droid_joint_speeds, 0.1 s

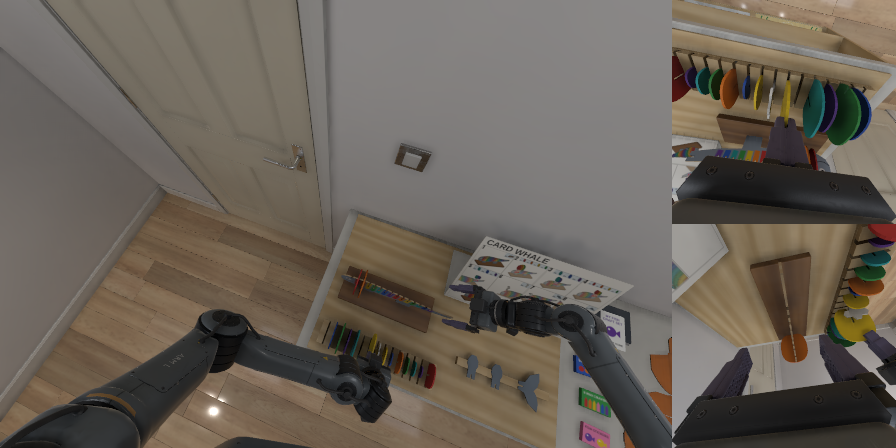R joints -6 55 -18 90 -58 2 8, 348 -323 223, 15 60 -79, -97 24 0, 94. L joints 26 4 -107 87 -16 -77 110, 172 -104 149, 34 -8 -94, 24 97 1, 3. Torso joints 771. Base. Camera 218 8 1040, 39 5 -92, 13 -99 0

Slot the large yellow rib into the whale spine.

[-0.01, 0.01, 0.01, 0.03, 0.00, 0.00, 0.02, 0.00, -0.12, 0.20, 0.70, 0.44, -0.36, -0.31, -0.34, 1.00, -0.008, 0.000, 0.000, 0.00]
